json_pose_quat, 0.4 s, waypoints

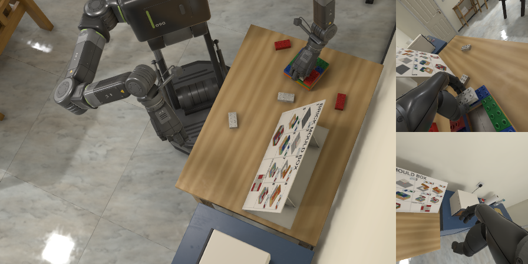R 511 -81 447, 0 0 -100, 97 26 0, 54, tips 15 12 124, 23 81 125, 6 81 125, -10 40 66, -22 39 59. L 281 412 78, -1 -2 -100, -54 84 -1, 25, tips 14 -26 124, 23 -67 125, 6 -67 125, -10 -43 56, -22 -42 51. Base. Camera 1061 42 1801, -36 -4 -93, 27 95 -15
{"right": {"position": [0.511, -0.081, 0.447], "rotation": [0.001, 0.609, 0.793, -0.002], "gripper": 0.054, "thumb": [0.015, 0.012, 0.124], "index": [0.023, 0.081, 0.125], "middle": [0.006, 0.081, 0.125], "ring": [-0.010, 0.040, 0.066], "little": [-0.022, 0.039, 0.059]}, "left": {"position": [0.281, 0.412, 0.078], "rotation": [0.005, 0.283, -0.959, 0.007], "gripper": 0.025, "thumb": [0.014, -0.026, 0.124], "index": [0.023, -0.067, 0.125], "middle": [0.006, -0.067, 0.125], "ring": [-0.010, -0.043, 0.056], "little": [-0.022, -0.042, 0.051]}, "base": [0.000, 0.000, 0.000]}

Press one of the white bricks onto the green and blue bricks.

{"right": {"position": [0.511, -0.080, 0.447], "index": [0.024, 0.082, 0.125], "little": [-0.022, 0.040, 0.059]}, "left": {"position": [0.283, 0.414, 0.066], "rotation": [0.005, 0.284, -0.959, 0.007], "gripper": 0.010, "thumb": [0.017, -0.059, 0.111], "index": [0.021, -0.050, 0.120], "middle": [0.005, -0.049, 0.118], "ring": [-0.011, -0.042, 0.056], "little": [-0.022, -0.041, 0.051]}}
